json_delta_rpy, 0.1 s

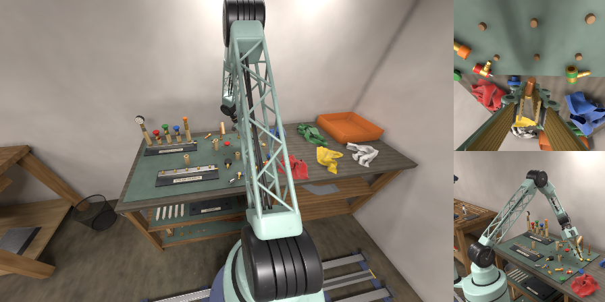R 473 -615 98, -50 -39 -77, 66 -75 -5, 13. Base. Head -45 41. Camera 40 150 766, 53 -53 -66, -71 -70 0

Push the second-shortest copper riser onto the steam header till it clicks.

{"arm": {"position": {"x": 5.6, "y": 18.7, "z": 6.1}, "rotation": {"roll": 3.2, "pitch": -2.1, "yaw": 0.7}, "grip": 0.00}}
